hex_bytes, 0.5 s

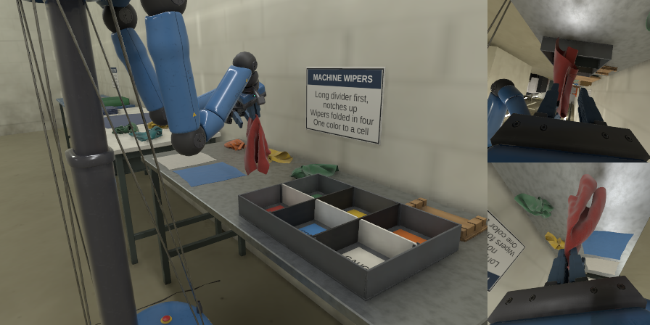R 31 206 1291, 13 82 56, -82 40 -40, 10. L -2 254 1393, 35 47 -81, 92 0 40, 38. Base. Camera 512, -1 29 96, 100 5 0

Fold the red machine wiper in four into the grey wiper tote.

800800800800800800EF18057F982B800800800974800800800
